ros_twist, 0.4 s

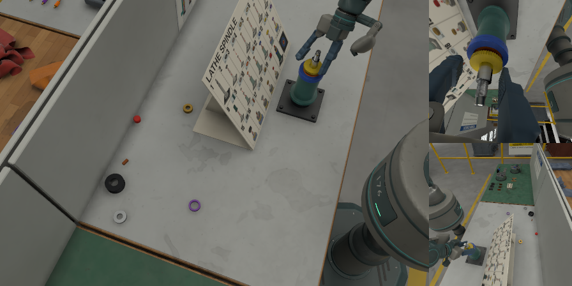R 284 -386 206, 26 47 -84, -77 63 11, 67. Base. Camera 591 341 1116, 0 -46 -89, -100 -2 1

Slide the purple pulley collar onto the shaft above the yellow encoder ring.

twist: {linear: {x: -0.005, y: -0.004, z: 0.014}, angular: {x: 0.00, y: 0.00, z: 0.00}}
gripper: {position: 0.067}
cmd_vel: {linear: {x: 0.000, y: 0.000}, angular: {z: 0.000}}
